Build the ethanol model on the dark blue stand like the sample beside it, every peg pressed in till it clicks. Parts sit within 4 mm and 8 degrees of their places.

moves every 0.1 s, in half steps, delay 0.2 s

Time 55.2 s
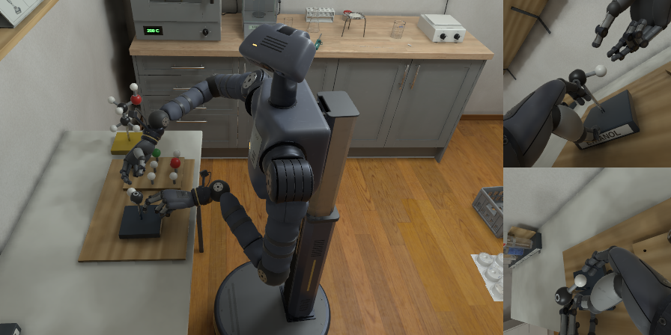C541 R410720491518524405418557499043t515518625i524575625m506576625r490540566l479539559e471695601 L430741471433572482569569520050t517482625i524417625m506416625r490460566l479461559e525745420

R497470516505484566500 L520494507t500528497
R493478531509492565500 L522474517500508500500t499511498
R491484543513498563500 L519452530503522503500t498485502
R490494553517504559500 L509454546504538501500t498482503
R492504560522510553500 L497462560506548503500t499486502e463492464
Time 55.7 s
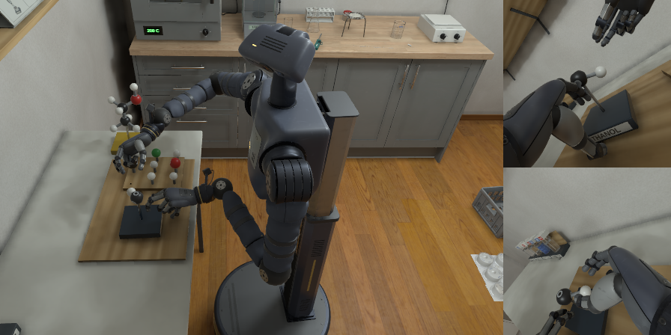C541 R408712495514540409401496483043t515518625i524575625m506576625r490540566l479539559e476692606 L433738474433573486571569516076t516507622i524417625m506416625r490460566l479461559e527745420

R493512561528512547500 L488468570506550503500
R496518561532516539500 L484472577506548503500
R498524565537520534500 L480478585503544503500
R498530568540522531500 L475486593499542501500e421484510
R498530565538522529500 L471504589496538502500e421482512
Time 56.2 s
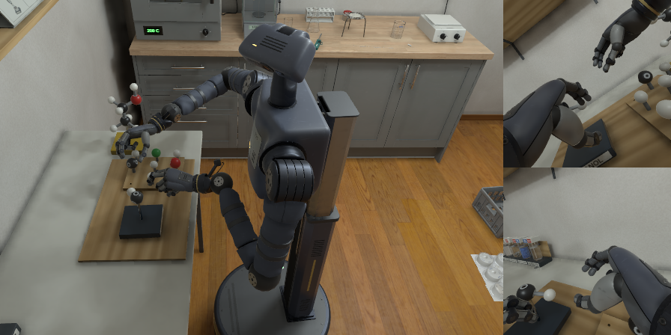C541 R405714510486558420410459486043t515518625i524575625m506576625r490540566l479539559e488693611 L432729490432572515571570492059t515491624i524417625m506416625r490460566l479461559e517743415

R497530560535522527500 L465530574493530502500e440484513
R498526550531518523500 L470544551493518502500e465490512
R500518533522512514500 L477544528
R501510520513506509500 L485532511500502500500
hold
